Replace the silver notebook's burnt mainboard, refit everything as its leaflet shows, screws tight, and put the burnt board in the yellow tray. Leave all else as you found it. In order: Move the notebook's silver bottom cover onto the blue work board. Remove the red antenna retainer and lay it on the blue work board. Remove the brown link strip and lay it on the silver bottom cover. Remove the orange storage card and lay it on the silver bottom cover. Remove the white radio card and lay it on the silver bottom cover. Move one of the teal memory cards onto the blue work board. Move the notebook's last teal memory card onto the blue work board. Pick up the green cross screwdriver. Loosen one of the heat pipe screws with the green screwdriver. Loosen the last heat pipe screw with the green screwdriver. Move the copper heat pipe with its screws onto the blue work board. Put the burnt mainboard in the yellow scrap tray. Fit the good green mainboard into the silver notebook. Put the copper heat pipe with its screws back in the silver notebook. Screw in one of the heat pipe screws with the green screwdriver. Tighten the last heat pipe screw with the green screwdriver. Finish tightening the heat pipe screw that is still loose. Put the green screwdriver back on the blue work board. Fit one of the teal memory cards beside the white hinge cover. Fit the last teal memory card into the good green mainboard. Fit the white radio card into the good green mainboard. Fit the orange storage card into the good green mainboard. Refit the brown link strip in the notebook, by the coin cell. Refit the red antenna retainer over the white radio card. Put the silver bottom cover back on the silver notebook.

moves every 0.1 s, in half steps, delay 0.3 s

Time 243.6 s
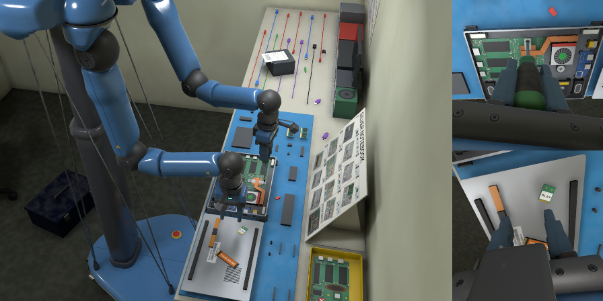C542 R502792489500600500598500480044e426745512 L531778546500600500459500409030e470735594

L500486500
L500482500
L498482499500494500500
L493486501499454497500
L486492502501408498500
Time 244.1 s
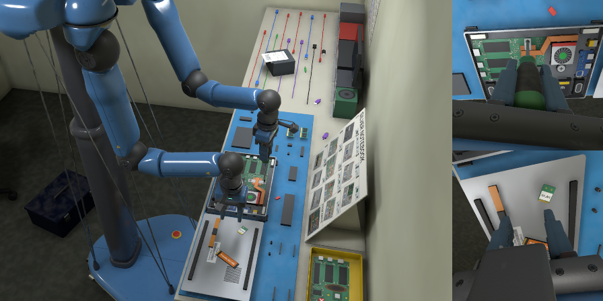C542 R502792489500600500598500480044e426745512 L531777546500600500458500409030e470735595

L484500502500388500500
L487500501500384500500
L487500501499382502500
L486500502499384502500
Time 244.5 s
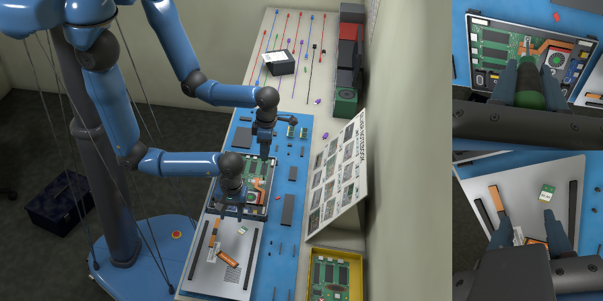C542 R502792489500600500598500480044e426745512 L530775546500600500492500400030e469735595

L486500502502384501500
L486500502502384501500
L486500502500384500500
L486500502500384500500
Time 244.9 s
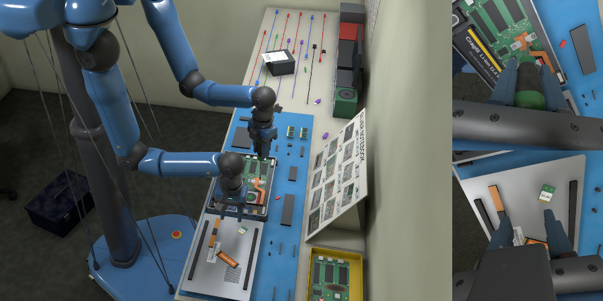C542 R502792489500600500598500480044e426745512 L527775546500600500580500439030e467736596

L488498503500382500500
L488500503500382500500
L487500505500384500500
L487500505500384500500
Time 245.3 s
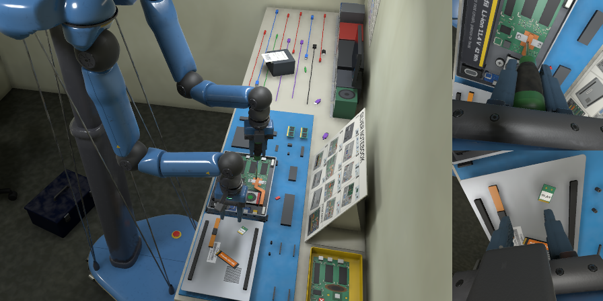C542 R502792489500600500598500480044e426745512 L524775547500600500597500523030e465737597

L487498505500384500500
L487498505500382500500
L491502505500382500500
L497504503500384500500
